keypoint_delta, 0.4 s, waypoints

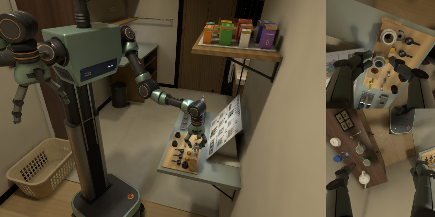R -358 332 553, 0 100 0, 57 0 82, 126, tips 0 -75 146, 12 74 147, -12 74 147. L 199 755 893, 7 100 0, -100 7 0, 34, tips 0 26 146, 12 -25 147, -12 -25 147. Base. Camera 882, 1 51 86, 100 -3 0

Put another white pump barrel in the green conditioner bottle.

R500500500500500500500500500 L500500500512499500488501500t500493500i500507500m500507500 B500500500
